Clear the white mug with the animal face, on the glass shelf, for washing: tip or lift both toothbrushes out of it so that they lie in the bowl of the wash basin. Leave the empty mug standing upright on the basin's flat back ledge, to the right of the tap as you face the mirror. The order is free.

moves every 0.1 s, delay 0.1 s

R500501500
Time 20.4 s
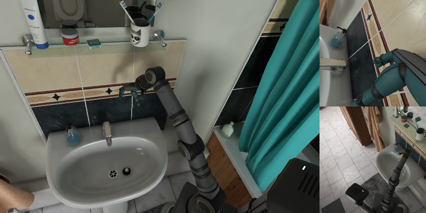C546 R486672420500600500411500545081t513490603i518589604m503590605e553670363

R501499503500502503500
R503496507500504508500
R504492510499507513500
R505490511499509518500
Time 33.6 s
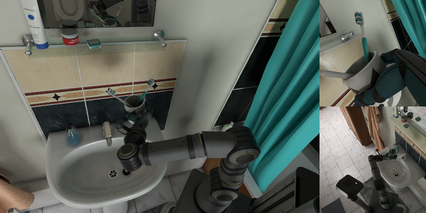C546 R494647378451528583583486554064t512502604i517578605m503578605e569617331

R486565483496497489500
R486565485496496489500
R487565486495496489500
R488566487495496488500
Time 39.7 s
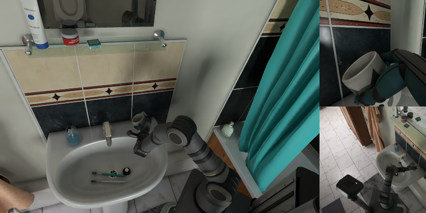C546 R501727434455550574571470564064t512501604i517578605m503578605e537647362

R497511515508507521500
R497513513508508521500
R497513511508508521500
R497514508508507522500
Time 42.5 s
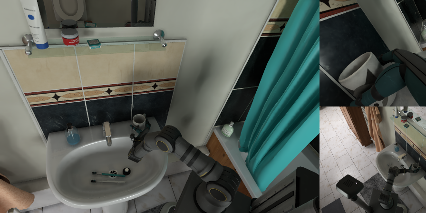C546 R500739439453512587588500548081t513489603i518589604m503590605e530667366

R518488466
R520482463
R519475462
R518471465e510466489
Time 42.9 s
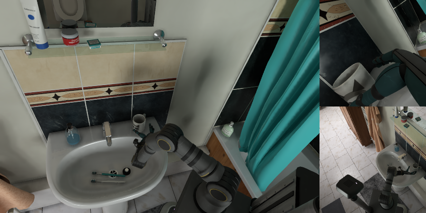C546 R507734427452512587588500548081t513489603i518589604m503590605e531657362

R515471471
R511474478
R507483488
R503492495
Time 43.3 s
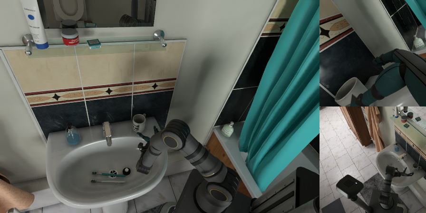C546 R512725417452512587588500548081t513489603i518589604m503590605e535647359

hold
hold
R500501500
hold
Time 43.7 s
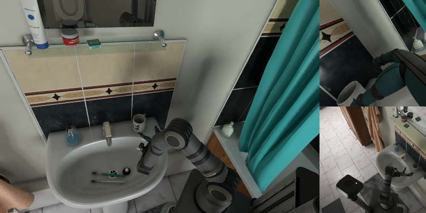C546 R512723417453512587588500548081t513489603i518589604m503590605e535647359

hold
hold
hold
hold
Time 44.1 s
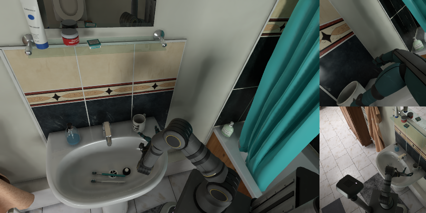C546 R512723417453512587588500548081t513489603i518589604m503590605e535647359

hold
hold
hold
hold
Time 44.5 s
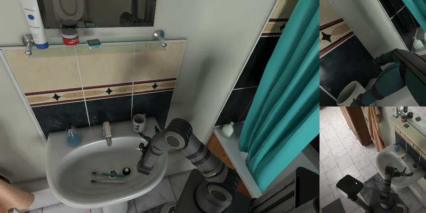C546 R512723417453512587588500548081t513489603i518589604m503590605e535647359

done
